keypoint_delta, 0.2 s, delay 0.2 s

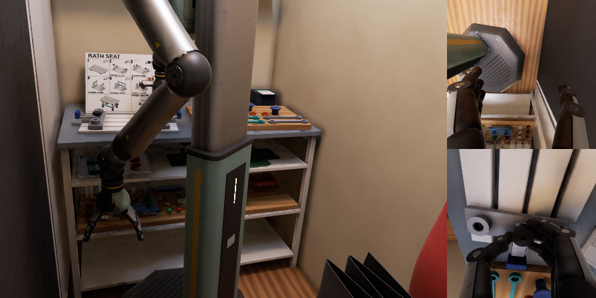R -245 436 1586, 0 100 1, -45 -1 89, 29, tips 0 -22 144, 23 17 145, 0 25 146, -23 17 145. L -279 630 920, -1 100 -2, -96 -1 -29, 126, tips 0 76 145, 23 -74 147, 0 -74 147, -23 -74 147. Base. Camera 1301, 2 35 94, 100 -6 0

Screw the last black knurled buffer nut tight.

R501500500492500513506500486t500507498i500500500m500487497r500500500 L500500500 B500500500
